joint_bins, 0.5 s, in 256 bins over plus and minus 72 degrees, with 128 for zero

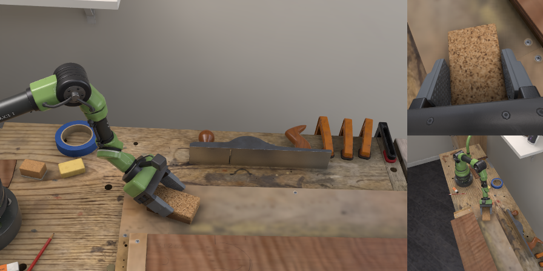R joints 25 69 102 -151 55 -22, 342 -258 949, 36 -73 -58, -90 -44 0, 61. Camera -149 -812 1868, 52 49 -70, 72 -70 4

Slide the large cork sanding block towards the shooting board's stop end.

126 127 137 124 135 133 139
